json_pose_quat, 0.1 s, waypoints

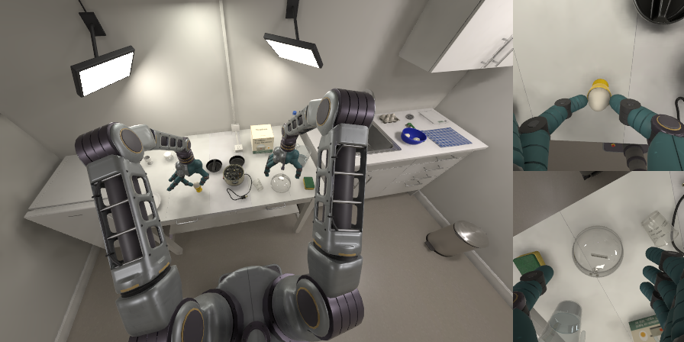R 718 -309 139, 0 0 -100, 42 91 0, 169, tips 0 -100 232, 37 96 235, 0 97 235, -37 96 235. L 770 274 89, 0 5 -100, -1 -100 -5, 40, tips 0 35 231, 37 -161 210, 0 -33 235, -37 -161 210. Camera 54 -13 1042, 61 -11 -78, -17 -98 0
{"right": {"position": [0.718, -0.309, 0.139], "rotation": [0.001, 0.217, 0.976, -0.001], "gripper": 0.169, "thumb": [0.000, -0.100, 0.232], "index": [0.037, 0.096, 0.235], "middle": [0.000, 0.097, 0.235], "ring": [-0.037, 0.096, 0.235]}, "left": {"position": [0.770, 0.274, 0.089], "rotation": [0.027, -1.000, 0.004, -0.001], "gripper": 0.040, "thumb": [0.000, 0.035, 0.231], "index": [0.037, -0.161, 0.210], "middle": [0.000, -0.033, 0.235], "ring": [-0.037, -0.161, 0.210]}}

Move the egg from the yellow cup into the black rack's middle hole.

{"right": {"gripper": 0.170, "thumb": [0.000, -0.101, 0.232], "index": [0.037, 0.097, 0.234], "middle": [0.000, 0.097, 0.234], "ring": [-0.037, 0.097, 0.234]}, "left": {"position": [0.769, 0.274, 0.089], "rotation": [0.026, -1.000, 0.005, 0.000], "gripper": 0.031, "thumb": [0.000, 0.031, 0.231], "index": [0.037, -0.164, 0.207], "middle": [0.000, -0.028, 0.235], "ring": [-0.037, -0.164, 0.207]}}
